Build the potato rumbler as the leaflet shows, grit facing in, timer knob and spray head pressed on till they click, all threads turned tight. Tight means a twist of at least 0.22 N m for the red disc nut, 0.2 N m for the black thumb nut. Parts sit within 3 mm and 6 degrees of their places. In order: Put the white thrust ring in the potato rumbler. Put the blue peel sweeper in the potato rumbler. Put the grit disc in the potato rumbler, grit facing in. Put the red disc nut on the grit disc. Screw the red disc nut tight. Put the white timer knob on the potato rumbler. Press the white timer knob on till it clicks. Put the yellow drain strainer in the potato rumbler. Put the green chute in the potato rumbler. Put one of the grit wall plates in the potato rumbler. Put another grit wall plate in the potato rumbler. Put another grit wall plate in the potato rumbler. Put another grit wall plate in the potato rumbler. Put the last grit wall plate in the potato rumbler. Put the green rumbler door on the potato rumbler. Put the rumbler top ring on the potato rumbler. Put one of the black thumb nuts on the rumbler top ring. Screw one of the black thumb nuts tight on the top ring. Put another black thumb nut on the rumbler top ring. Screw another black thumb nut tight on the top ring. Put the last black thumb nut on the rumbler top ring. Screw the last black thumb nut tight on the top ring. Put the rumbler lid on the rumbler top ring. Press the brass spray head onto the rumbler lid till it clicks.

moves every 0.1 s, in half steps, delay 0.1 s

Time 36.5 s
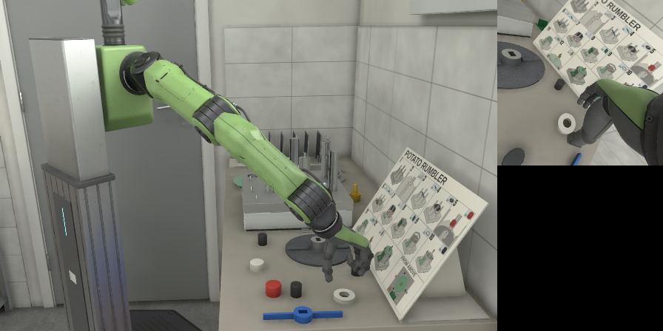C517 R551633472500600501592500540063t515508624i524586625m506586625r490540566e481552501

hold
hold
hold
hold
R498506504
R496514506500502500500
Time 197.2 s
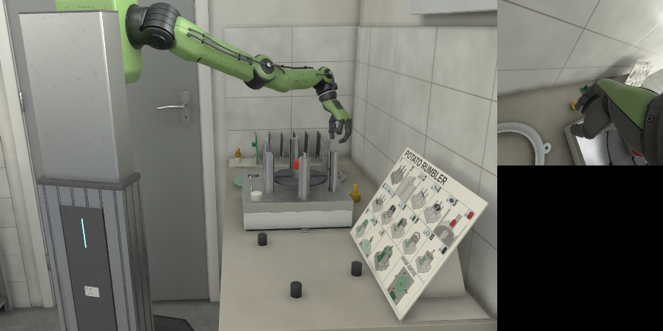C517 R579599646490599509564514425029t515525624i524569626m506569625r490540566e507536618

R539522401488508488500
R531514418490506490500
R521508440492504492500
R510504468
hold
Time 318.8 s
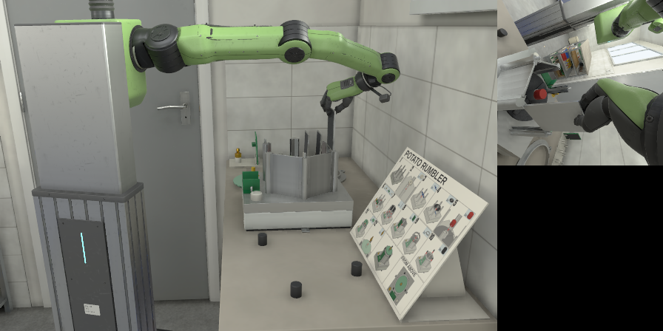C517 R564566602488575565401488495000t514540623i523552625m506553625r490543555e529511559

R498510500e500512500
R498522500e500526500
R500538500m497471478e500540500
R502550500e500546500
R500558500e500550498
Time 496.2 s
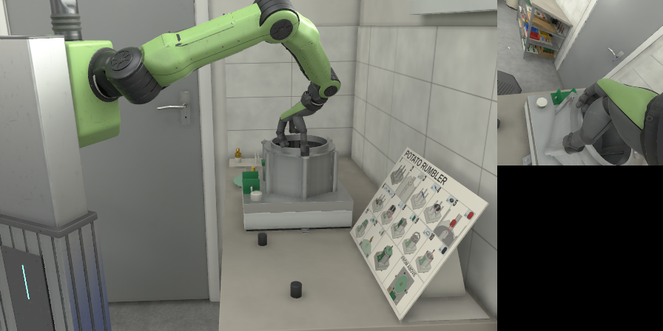C517 R531585578504600503432501574059t525501624i524576626m506575625r490540566e514495516

R544496489502492498500t474517499
R516498472500484510500t478523497
R490500464500486514500t506509501
R478498470502490512500t514502502
R472498478500490512500t515499502
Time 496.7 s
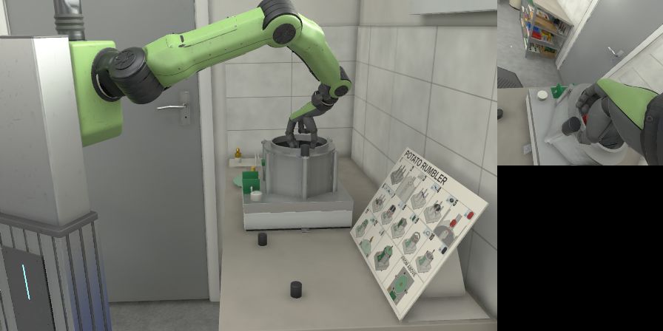C517 R536585574500600504428497569042t499518623i524576626m506575625r490540566e516498514

R464500478498488518500t518503501
R488500480498492510500t514508500
R542500485500504494500t505504500
R564504515498516478500t499501500
R541508563496524466500t496499500
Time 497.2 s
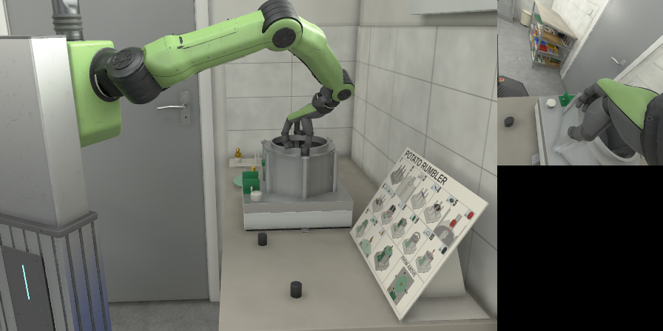C517 R536585569494600504425493566041t519519624i524576626m506575625r490540566e516500513

R503502570496518474500
R478494526502504496500m500502501
R474496484504492514500i499507501
R471500462504484522500i500502500
R463500458502484522500
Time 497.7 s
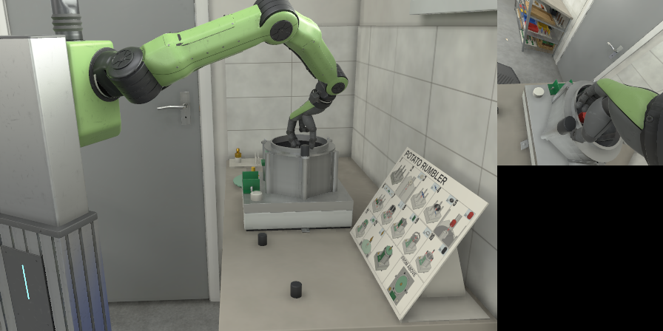C517 R538585576503600504429499571045t509516624i523576626m506575626r490540566e515498515

R454498465500484522500t508505501i500499500
R482498476498492512500t508508500
R542500487498506494500t502503500
R568504491500510488500t499500500
R544502493500506492500
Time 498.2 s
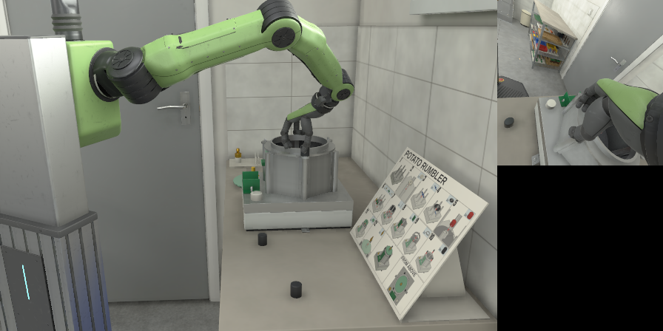C517 R538585569495600504426494567041t517519624i524575625m506575626r490540566e517501513

hold
hold
Rm500497499
R494502510500502498500m500497499
R478502526500502496500
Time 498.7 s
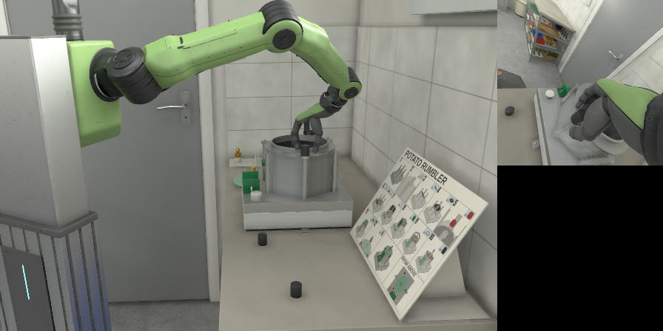C517 R541585569498600504427496568042t515519625i524575625m506577626r490540566e517501513

R464500528500500498500
R454498515500496506500m500501500
R460498511
R468500522500502498500
R485500538500508488500t499509499
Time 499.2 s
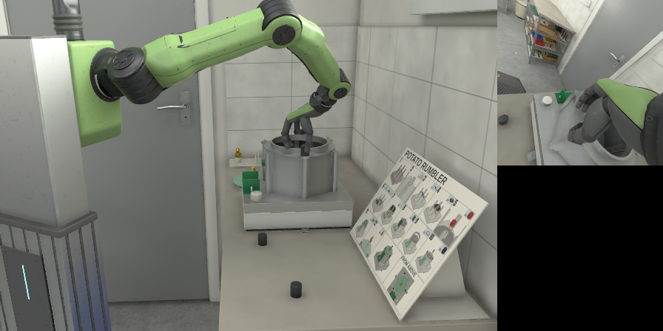C517 R533585574497600504427495568049t517511625i524575625m506575625r490540566e515497514

R507500544500514482500t496511499
R530498530500512484500t491512498
R546496505
R542500477500496502500t486498500
R519504456502490512500t491491501
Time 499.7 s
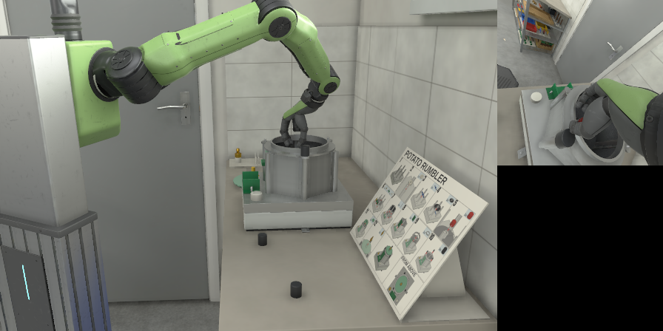C517 R535584580507600503432503574030t518530622i524575625m506576625r490540566e514495518

R493504454502486516500t496487503
R470502466502488516500t503484503
R458502493t510488503
R460502519498502500500t516497502
R476502536498508490500t517507502
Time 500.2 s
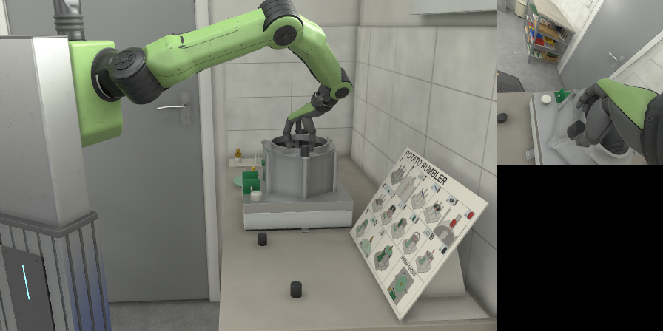C517 R534585573497600505427494568052t502508623i524575625m506576625r490540566e516498514

R499502542498514484500t514516501
R516500530498512486500t507524500
R528498506t498530500
R526498486500496502500t496533499
R510500468502488510500t494532498
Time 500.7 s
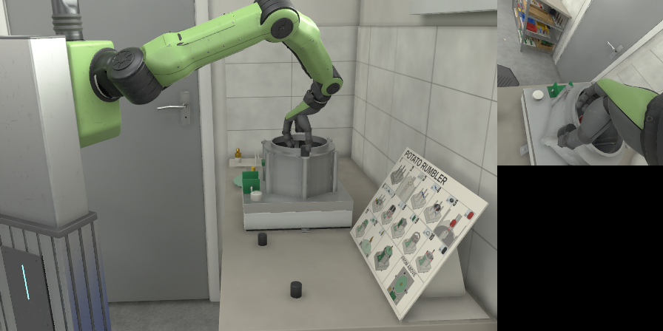C517 R537585578507600503432502574057t527504624i524575625m506576625r490540566e515496517

R486500466502486516500t493529496
R464498476500488516500t493525495
R456498499t496522495
R458500527500502498500t497522495
R483500544500508488500
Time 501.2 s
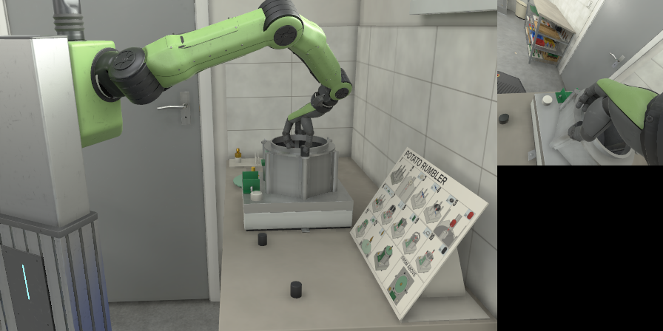C517 R532585573497600504427495568033t519528623i524575625m506576625r490540566e515497514

R511500542498514484500t497496501
R532500520500512486500t500484504
R540498493t501483504
R530498474500498502500t501488502
R511502460500490512500t502487502
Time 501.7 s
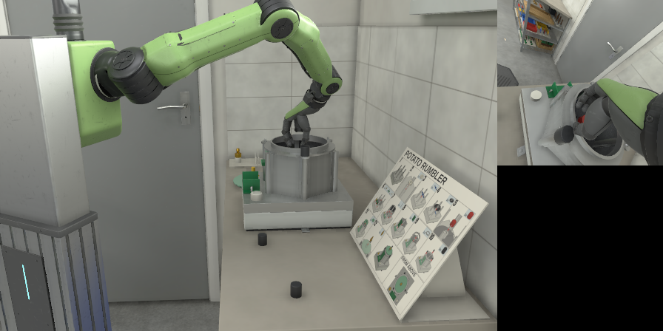C517 R537584579507600503432502573030t513531622i524575625m506576625r490540566e515496517

R493506456502488516500t504484503
R482506464502490516500t509479504
R472504468500492516500t515474505
R464504464498490520500t520473505
R487506462498494514500t528472505
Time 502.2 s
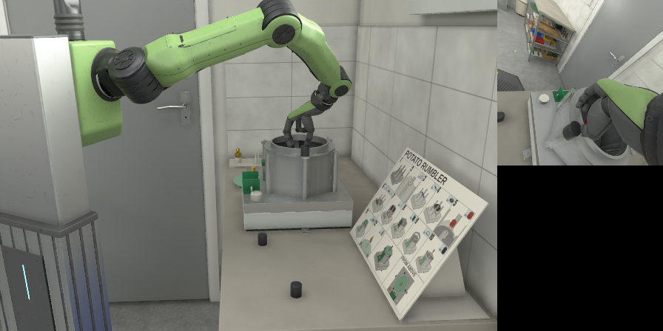C517 R534584574496600505425494566031t493529620i524575625m506576625r490540566e516498514

R538512463498508500500t536475505
R560516493498522484500t540476505
R539522547496528470500t530486500
R505506570496520476500t498508500
R474492532500502496500t488514501
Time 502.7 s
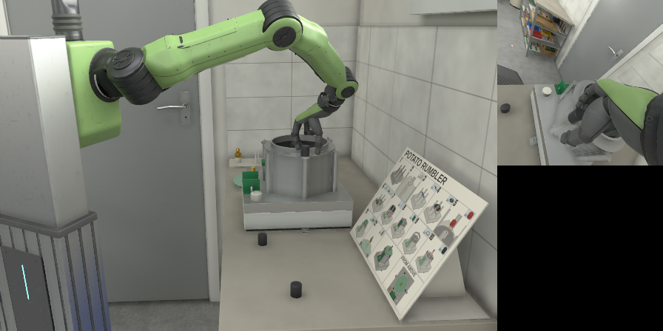C517 R542586573505600503431501572057t528503624i523575625m506575625r490540566e516498515

R470490488504490512500t487513501i499509502
R468500464504484522500
R465502460502484524500t499510499i500501500
R458498467498486522500t503511499
R486496476t502511499
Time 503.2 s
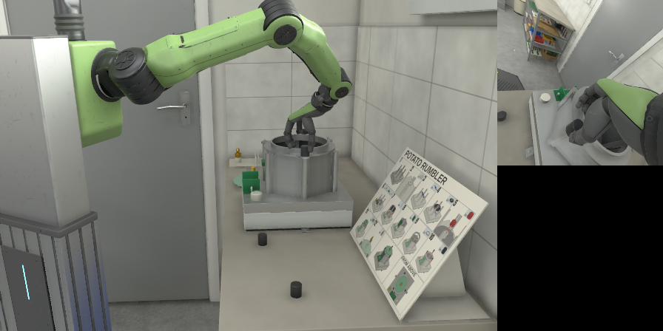C517 R534585572495600504426493566046t514515625i523575626m506575625r490540566e516499513

R542500485500504494500t501504500
R568502489502510488500t500499500
R544502493500508492500t500497500
Rt500497500
hold
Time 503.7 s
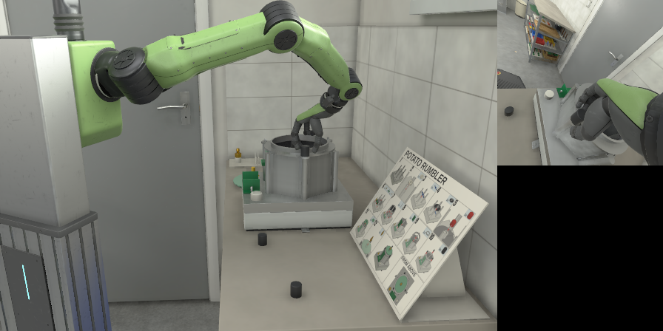C517 R541585569497600504427495568042t515520624i523575626m506578625r490540566e517501513

Rm500497500
R500504524498506490500m500498500
R501506568496516476500m500499500
R491502568498516478500
R478494524502502498500m500502501
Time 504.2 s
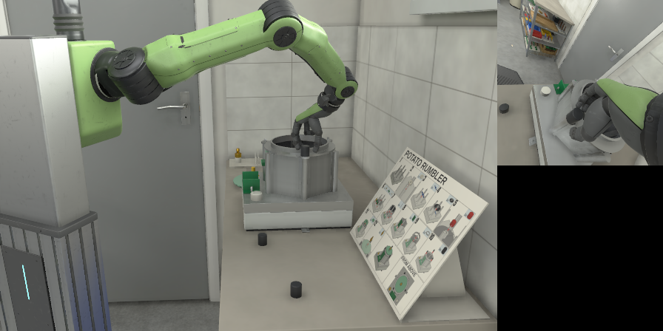C517 R542586574505600502431502572041t515519624i523575626m506573625r490540566e515498517

R474496480504490516500i500506501
R471500460504484522500i500502500
R463502458502484522500
R452498463498484522500t510503501i500499500
R480496474498492512500t510508501
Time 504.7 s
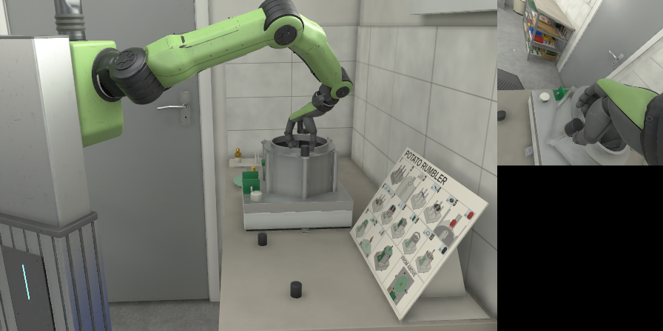C517 R534585572495600504426493566048t511513624i524576625m506575626r490540566e516499513

R542500485500506494500t504504500
R564506495500500484500t500501500
R530506506500474482500t498499500
R494502514498456486500
R488498512498456490500
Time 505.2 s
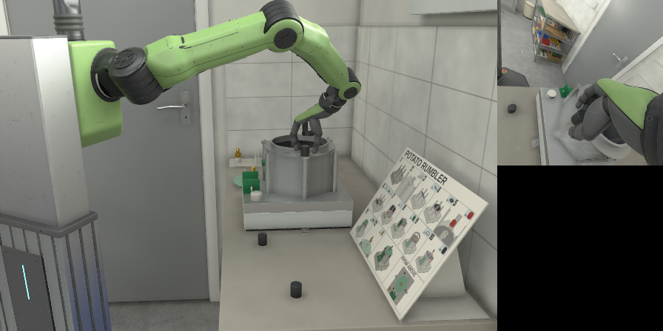C517 R540586569500600504420497560041t517519625i524575626m506575626r490540566e516500516

R496498504498454494500
R502500498496442498500
R504502498496440502500
R500500502496450504500
R498500502498468504500t499506500i500494500m500495500
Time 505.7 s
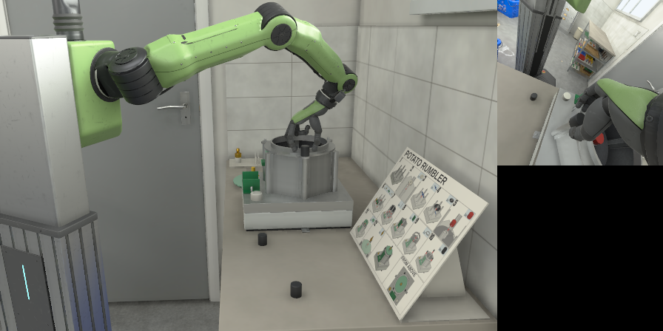C517 R539585570503600503402502517042t516519625i524575626m506575626r490540566e514501532

hold
Ri500494500m500494500
R502500498500500500500t500505500i500494500m500494500
Rt500505500i500494500m500494500
Rt500505500i500494500m500494500
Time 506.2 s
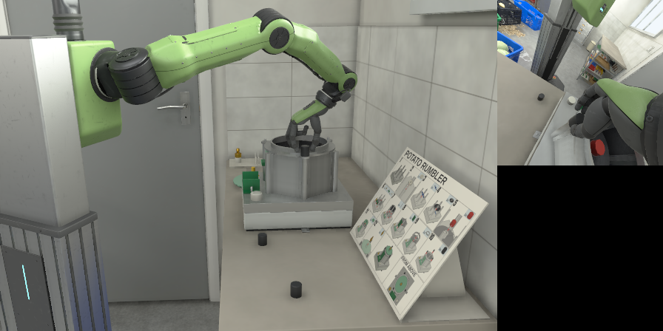C517 R539585570501600502400501503027t515525625i524567626m506567626r490540566e513503537

Rt500500499i500494500m500494500
Ri500494500m500494500
Ri500494499m500499499
Rt500501500i500494500
Rt500501500
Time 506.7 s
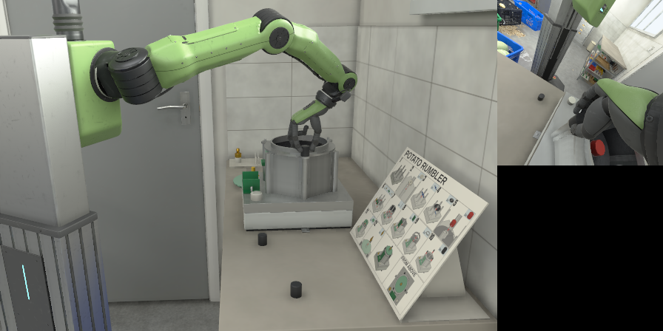C517 R539585571501600502400501503021t515524624i524558626m506562626r490540566e513503537

Rt502523494i498490496m500487495r500500499
Rt504539483i496482490m499479490r500500497
Rt505542480i495480489m499478489
R500498500500510498500t505542480m498477489r500500497
R498498502502526496500t505543478m500475487r500500497
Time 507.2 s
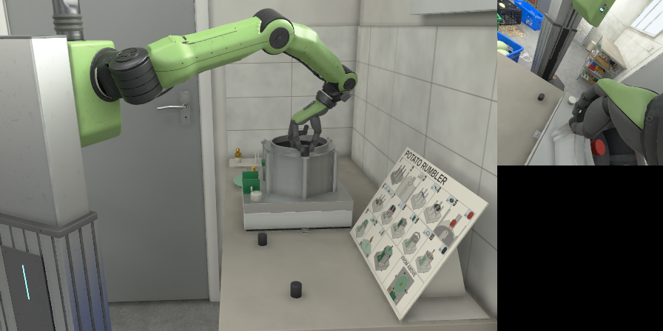C517 R539586570501600502400501503013t516529624i525552623m503561625r490540563e513503536

R496498502502548496500t506546474i494483491m502472484
R496498502504570498500t507550469i493481490m499469482r500500497
R498498504504584504500t509551466i493479488m499467480
R502498508504588510500t511553465i494476488m499464479r500501497
R504498510502578516500t514553465i494478488m498463478r500501497
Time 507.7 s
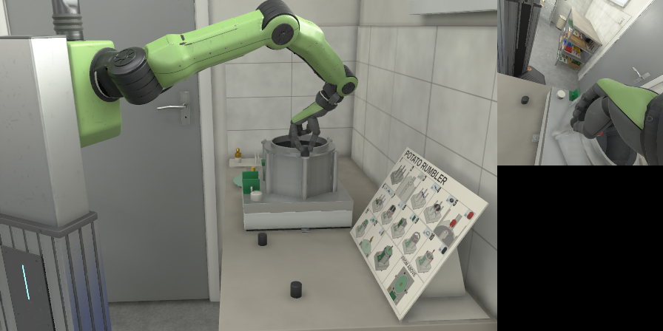C517 R539586570502600503412500548012t510530623i523550623m506564626r490540559e515499521

R506498510500562516500i495481489m497462477
R508498512500540512500i496485491m497461475r500501498
R508498510500520504500t518553465i497490494m496460474
Rt517552466i496485490m496464479r500502499
R508500510498502498500
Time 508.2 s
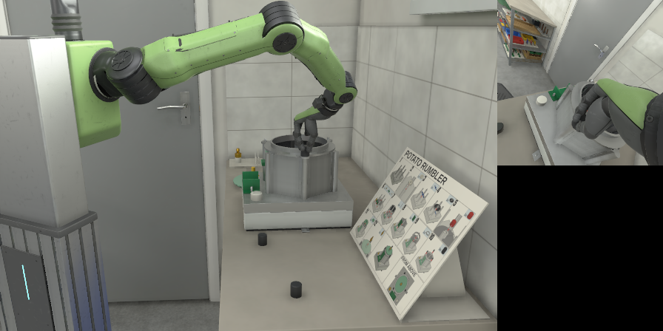C517 R538585570492599506443491581007t506531622i521541620m508565627r490542556e517502508

hold
Ri498493494
R504500510t507530488i499498498m497479491
Rt499500500i500501501m500499500
Rt499499500i501503501m500501500
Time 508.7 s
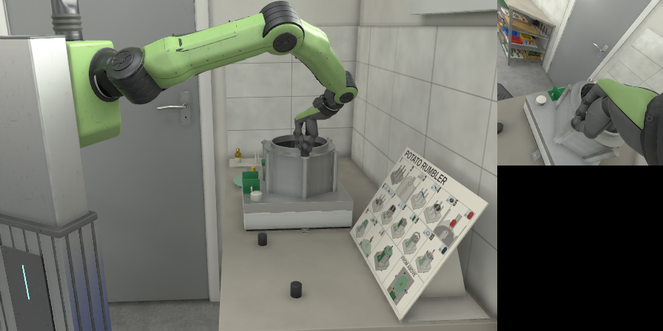C517 R538585570492600505443491582004t507531623i518533615m509566628r490544555e517501508

Rt500498500i501504502m500502500
Rt500498499i502506502m500503499
Rt502495500i502519507m499506499r500499503
Rt505487500i503541510m498511498r500497506
Rt507489502i509550512m498507499r500497506
